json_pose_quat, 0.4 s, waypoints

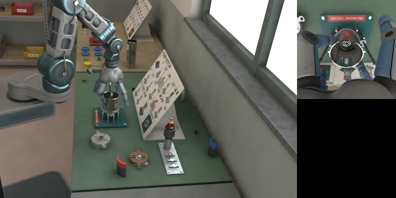R 411 -107 119, 0 0 -100, 93 36 0, 69, tips 0 -44 157, 97 0 156, 0 44 158, -98 0 156. Base. Camera -248 -1313 919, 51 70 -50, 83 -55 8
{"arm": {"position": [0.411, -0.107, 0.119], "rotation": [0.001, 0.567, 0.823, 0.000], "gripper": 0.069, "thumb": [0.000, -0.044, 0.157], "index": [0.097, 0.000, 0.156], "middle": [0.000, 0.044, 0.158], "ring": [-0.098, 0.000, 0.156]}, "base": [0.000, 0.000, 0.000]}

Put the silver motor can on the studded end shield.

{"arm": {"position": [0.410, -0.106, 0.119], "rotation": [0.001, 0.565, 0.825, -0.001], "gripper": 0.083, "thumb": [0.000, -0.053, 0.157], "index": [0.103, 0.000, 0.153], "middle": [0.000, 0.053, 0.157], "ring": [-0.104, 0.000, 0.152]}}
